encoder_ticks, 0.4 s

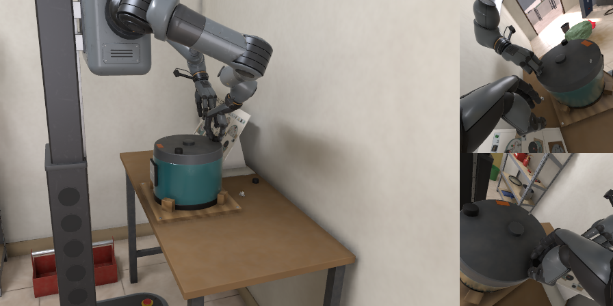R joints 63 34 -85 100 98 -50 -57, 398 68 237, 1 -1 -100, -56 83 -1, 18, tips 16 30 123, 25 63 124, 6 66 124, -13 42 57. L joints 56 91 -88 123 117 -30 -63, 409 248 273, 0 0 -100, -17 99 0, 29, tips 17 -24 123, 26 -70 125, 6 -69 124, -13 -40 67. Torso joints 837. Base. Camera -116 -1300 682, 36 87 -33, 93 -37 5
2768,2434,1078,3190,3159,1477,1396,18,16,30,123,25,63,124,6,66,124,-13,42,57,2687,3087,1048,3447,3379,1701,1332,29,17,-24,123,26,-70,125,6,-69,124,-13,-40,67,837,0,0,2048

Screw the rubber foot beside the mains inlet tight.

2618,2514,1080,3345,2610,1598,2108,3,19,48,117,24,55,122,6,58,121,-13,42,57,2688,3089,1048,3449,3379,1701,1333,29,17,-24,123,26,-69,125,6,-69,124,-13,-40,67,836,0,0,2048
